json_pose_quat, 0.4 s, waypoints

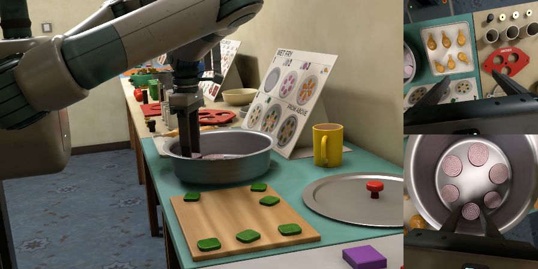R 431 37 43, -1 -1 -100, -50 -87 2, 55. L 584 411 217, 0 0 -100, 0 100 0, 128. Base. Camera 244 -1159 391, 17 96 -24, 98 -20 -7
{"right": {"position": [0.431, 0.037, 0.043], "rotation": [0.008, 0.966, -0.258, -0.003], "gripper": 0.055}, "left": {"position": [0.584, 0.411, 0.217], "rotation": [0.001, 0.001, -1.000, 0.001], "gripper": 0.128}, "base": [0.000, 0.000, 0.000]}

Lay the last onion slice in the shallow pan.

{"right": {"position": [0.431, 0.041, 0.017], "rotation": [0.002, 0.966, -0.259, -0.001], "gripper": 0.053}, "left": {"position": [0.583, 0.409, 0.218], "rotation": [0.001, 0.000, -1.000, 0.000]}, "base": [0.000, 0.000, 0.001]}
